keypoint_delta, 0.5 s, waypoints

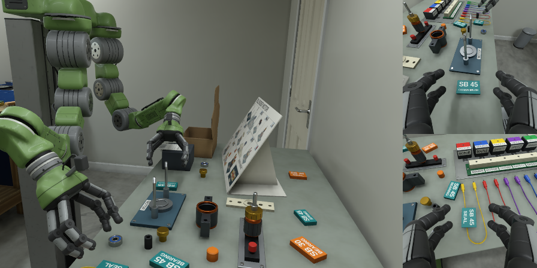R -188 339 501, 64 74 -19, -29 0 -96, 70, tips 18 -43 147, 18 43 146, -18 43 146, -18 -43 146. L -104 340 925, -3 64 -76, -100 0 4, 95, tips 18 56 147, 18 -55 147, -18 -55 147, -18 55 147. Base. Camera 432, 1 26 97, 100 -3 0

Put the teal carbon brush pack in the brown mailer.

R505515501499498486505498510t500506500i500496500m500496500r500504500 L500516496515500499485500501t500494500i500507500m500507500r500496500 B500500500
